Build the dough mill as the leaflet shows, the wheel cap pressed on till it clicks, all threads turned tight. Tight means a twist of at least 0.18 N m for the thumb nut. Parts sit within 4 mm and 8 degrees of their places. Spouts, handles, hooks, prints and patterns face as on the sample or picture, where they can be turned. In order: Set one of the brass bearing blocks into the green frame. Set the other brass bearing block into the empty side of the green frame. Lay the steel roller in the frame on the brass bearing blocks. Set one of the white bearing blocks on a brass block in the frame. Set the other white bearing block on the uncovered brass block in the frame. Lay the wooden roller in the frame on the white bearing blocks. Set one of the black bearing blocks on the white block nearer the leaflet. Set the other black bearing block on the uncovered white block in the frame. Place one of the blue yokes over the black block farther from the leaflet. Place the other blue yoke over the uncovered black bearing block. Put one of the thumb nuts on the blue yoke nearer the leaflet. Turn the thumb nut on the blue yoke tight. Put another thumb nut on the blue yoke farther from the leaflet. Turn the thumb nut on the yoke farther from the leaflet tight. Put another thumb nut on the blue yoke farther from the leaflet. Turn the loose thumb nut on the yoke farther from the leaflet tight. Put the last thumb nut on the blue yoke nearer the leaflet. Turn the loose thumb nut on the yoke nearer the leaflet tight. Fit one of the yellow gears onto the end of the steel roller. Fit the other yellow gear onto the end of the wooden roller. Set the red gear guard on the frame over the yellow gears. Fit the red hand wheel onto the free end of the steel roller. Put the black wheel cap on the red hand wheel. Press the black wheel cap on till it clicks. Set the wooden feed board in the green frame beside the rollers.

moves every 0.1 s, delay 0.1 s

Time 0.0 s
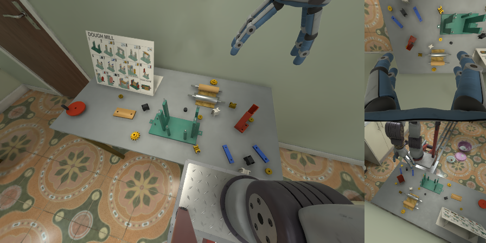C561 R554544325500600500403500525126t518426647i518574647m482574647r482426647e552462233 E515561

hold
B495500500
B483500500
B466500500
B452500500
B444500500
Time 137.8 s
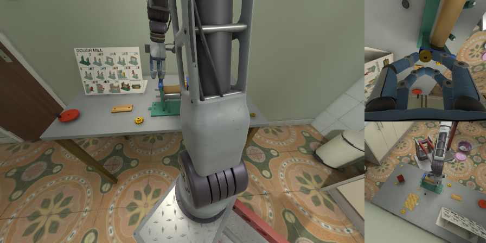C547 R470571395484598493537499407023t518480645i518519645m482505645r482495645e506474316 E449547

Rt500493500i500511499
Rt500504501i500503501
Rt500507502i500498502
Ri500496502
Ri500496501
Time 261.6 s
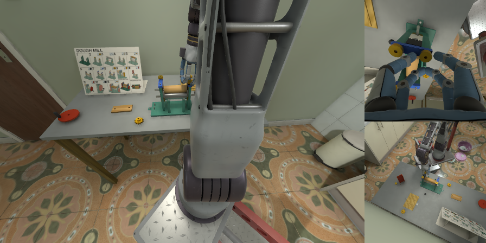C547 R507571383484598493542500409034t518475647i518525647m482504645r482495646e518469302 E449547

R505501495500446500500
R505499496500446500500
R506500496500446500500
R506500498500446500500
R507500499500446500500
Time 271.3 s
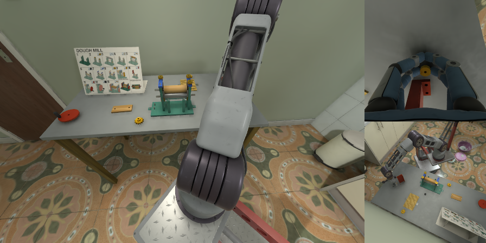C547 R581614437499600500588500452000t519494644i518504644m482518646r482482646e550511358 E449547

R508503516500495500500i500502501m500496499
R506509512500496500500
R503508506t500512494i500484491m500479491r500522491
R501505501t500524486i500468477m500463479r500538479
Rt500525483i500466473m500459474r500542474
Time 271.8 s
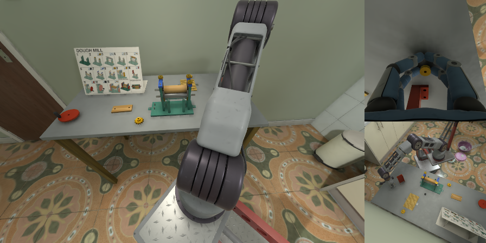C547 R584615443499600500591500458000t519492644i518505644m482518646r482482646e552517362 E449547

Rt500518489i500474482m500467482r500533482
Rt500511494i500483490m500475489r500525489
Rt500503498i500492496m500485495r500515494
Rt500474503i500516503m500511500r500489500
Rt500476503m500509499r500490499
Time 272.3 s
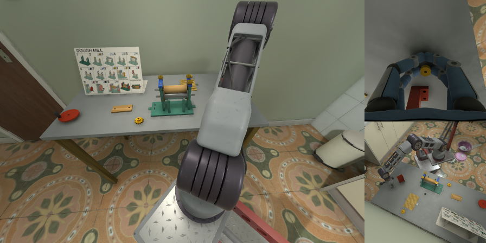C547 R584615443500600500591500458000t519492643i518504643m482518646r482482646e552517362 E449547

Ri500516502m500508497r500491498
Rt500495501i500515502m500507500r500492500
Ri500511501m500503501r500497501
Rt500501500m500501502r500500502
Ri500506500
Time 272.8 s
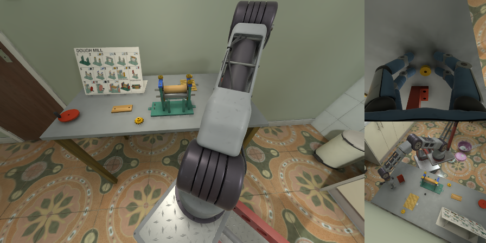C547 R584615443500600500591500458040t519470647i518526647m482529645r482470645e552517362 E449547

Rt500501500i500505500m500499501
Rt500501500
Ri500501500
Rt500501500i500497500
Ri500494500
Ri500491500
R500495500t500499500i500501500m500501500r500499500
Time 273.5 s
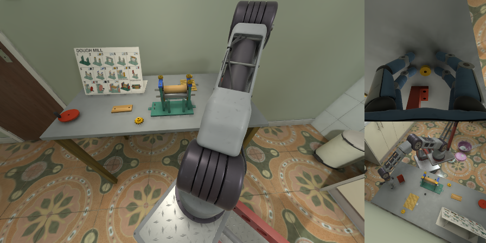C547 R584615443500600500591500458041t519472646i518529647m482528646r482472646e552517362 E449547

R500486500
R498479498499506502500i500504500
R494478494497517504500
R491483490494527506500
R488491486492532507500
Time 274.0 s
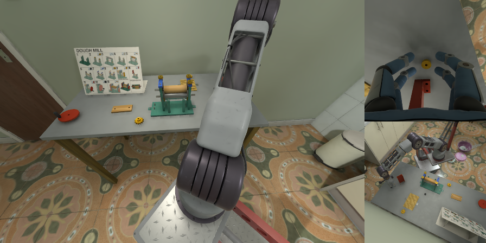C547 R582609442497600498586502449042t519471646i518529647m482529646r482471646e551515360 E449547

R489500487492529507500
R492506491493521505500
R496508496496512502500
hold
hold
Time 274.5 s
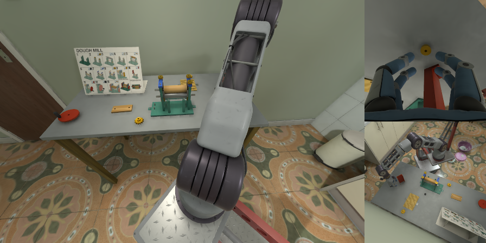C547 R578608436486598490557500418042t519471646i518529647m482529646r482471646e553515360 E449547

R500500500
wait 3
R501505500500499500500t500503500i500496500m500497500r500503500
R501511500t500505500i500495500m500496500r500505500
R501514500500499500500i500495500m500496500
R500513500500499500500t500504500i500495500m500496500r500505500
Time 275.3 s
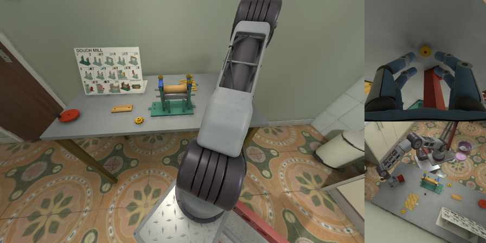C547 R578610436486599490557500418036t519474646i518526647m482527646r482473646e553516361 E449547

R500510500t500504500i500495500m500496500r500505500
R500506500t500504500i500495500m500496500r500505500
R500502500t500504500i500495500m500496500r500505500
Rt500504500i500495500m500496500r500505500
Rt500499500i500499500m500496500r500505500
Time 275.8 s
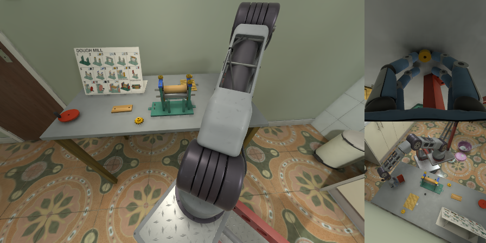C547 R578614436486599490558500419024t519480646i518520647m482521646r482481646e553518362 E449547

Rt500499500m500496500r500505500
Rm500496500r500505500
Rm500496500r500505500
Rm500496500r500505500
Rm500496500r500505500
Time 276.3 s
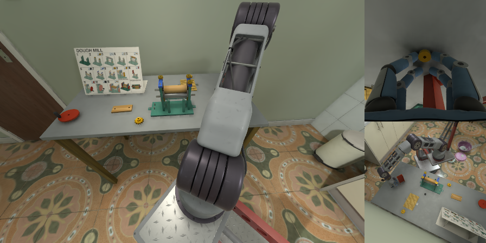C547 R578614436486599490558500419024t519479647i518520647m482515646r482488647e553518362 E449547

Rm500496500r500505500
Rm500496500r500505500
Rm500496500
Rm500496500
Rm500495500
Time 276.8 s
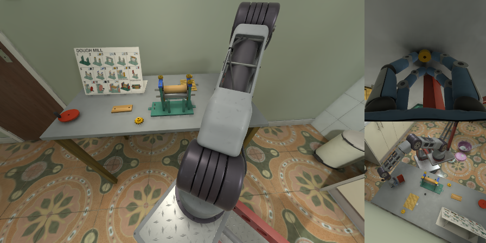C547 R578614436486599490558500419024t519479647i518520647m482509647r482495647e553518362 E449547

Rt500506498i500491497m500492496r500509496
Rt500519492i500473488m500475485r500526484
Rt500530484i500459475m500462471r500540469
R500498500500499501500t500530484i500459474m500461470r500540468
R500490500500496501500t500524489i500467482m500469479r500533477
R498481503501490501500t500517494i500475489m500477487r500525485
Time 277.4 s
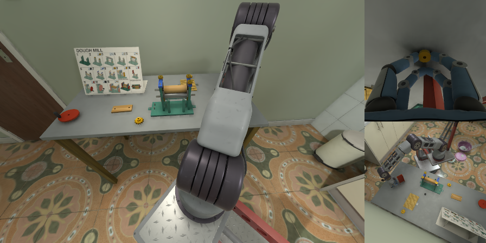C547 R578614436486598490558500419018t519482645i518517646m482506645r482497646e553518362 E449547

R488472514504478502500t500514495i500479491m500480489r500521488
R476470527506467503500
R468473536507458504500
R465479539507454505500t500519492i500474488m500475486r500526484
R464482538508452505500t500522490i500470485m500471482r500530480
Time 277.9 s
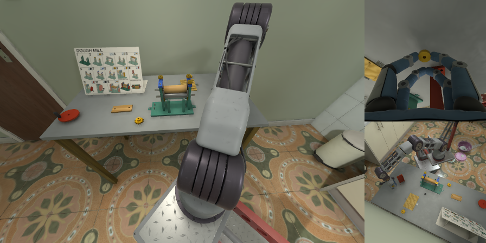C547 R570602445486599491587508451019t519481646i518517646m482507645r482496646e549519364 E449547

R463482535508451505500t500525488i500466481m500467478r500534476
R462481528509450504500t500528486i500462478m500464474r500537472
R460482521509450504500t500531483i500459473m500461469r500540467
R459481512509451504500t500532482i500457471m500459467r500541465
R458483506508451504500t500531482m500459468
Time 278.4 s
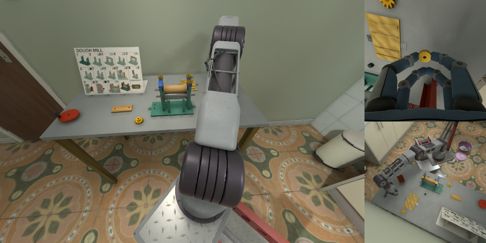C547 R551592461485599493592516536018t519482646i518517646m482506645r482497646e539532374 E449547

R459480498508450504500
R460482493508450504500
R462482487508451504500
R463484483508451504500
R465484480509450504500
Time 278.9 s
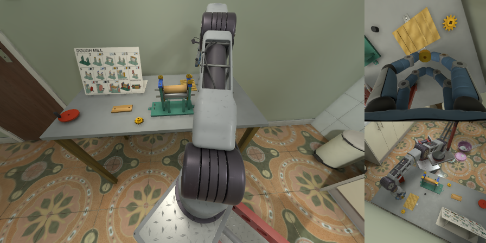C547 R530584460485599494530511595018t519483645i518517646m482506645r482497646e529521370 E449547

R466485478509450503500
R468485476509450503500
R469486474509450503500
R470487472509450503500
R471488470508451502500
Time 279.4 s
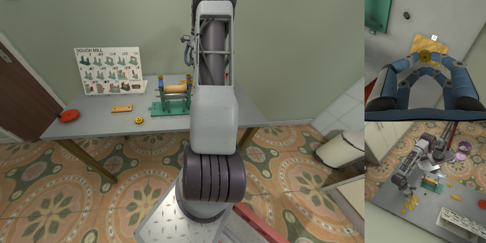C547 R513576448484599496446495584018t519483645i518517646m482506645r482497646e520503358 E449547

R472488468508451502500
R473488466509450502500
R474488464509450502500
R475489463509450502500
R475489462509450502500
